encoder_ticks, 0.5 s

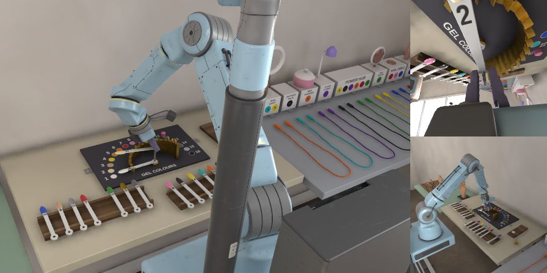R joints 11 46 29 106 -75 72 -46, 541 -5 883, -9 -46 -89, 98 -19 0, 17. Torso joints 524. Base. Camera -444 513 1679, 68 -48 -56, -53 -84 8
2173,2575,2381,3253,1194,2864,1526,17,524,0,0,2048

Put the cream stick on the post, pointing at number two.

2175,2597,2384,3253,1176,2857,1549,0,523,0,0,2048
